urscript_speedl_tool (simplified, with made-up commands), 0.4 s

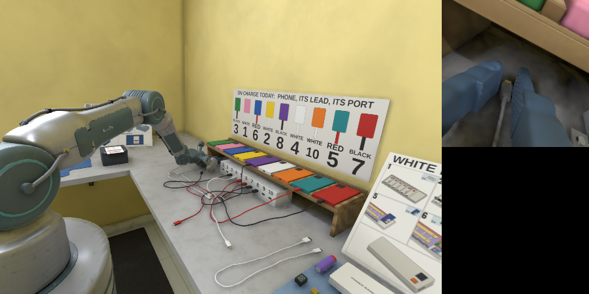R 8 406 1118, 72 31 62, 68 -12 -73, 16. Base. Camera 426, 1 28 96, 100 -4 0

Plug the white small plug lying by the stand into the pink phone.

speedl(in_tool([-0.006, -0.005, 0.000, -0.03, 0.00, -0.01]), a=5)
rq_move(228)
set_base([0.000, 0.000, 0.000])
